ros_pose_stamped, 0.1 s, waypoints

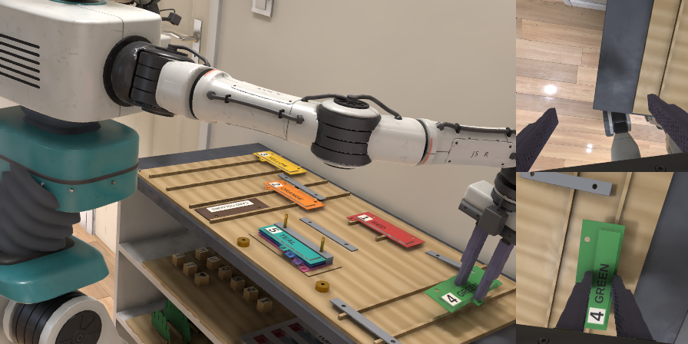R 331 -700 866, 5 17 -98, -17 -97 -18, 27. L 410 180 953, 0 0 -100, 0 -100 0, 128. Base. Camera -705 -971 1399, 76 54 -35, 61 -79 11
right_pose: {position: {x: 0.3312, y: -0.7003, z: 0.8663}, orientation: {x: -0.992, y: 0.088, z: -0.016, w: 0.087}}
right_gripper: {position: 0.0274}
left_pose: {position: {x: 0.4100, y: 0.1797, z: 0.9531}, orientation: {x: -1.000, y: -0.001, z: 0.000, w: 0.000}}
left_gripper: {position: 0.1280}
base: {forward: 0.0000, left: 0.0000, turn_left: 0.000}

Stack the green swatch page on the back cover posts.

right_pose: {position: {x: 0.3288, y: -0.6643, z: 0.8863}, orientation: {x: -0.981, y: -0.178, z: -0.034, w: 0.074}}
right_gripper: {position: 0.0195}
left_pose: {position: {x: 0.4092, y: 0.1797, z: 0.9539}, orientation: {x: -1.000, y: -0.001, z: 0.000, w: 0.000}}
base: {forward: -0.0003, left: 0.0001, turn_left: 0.000}
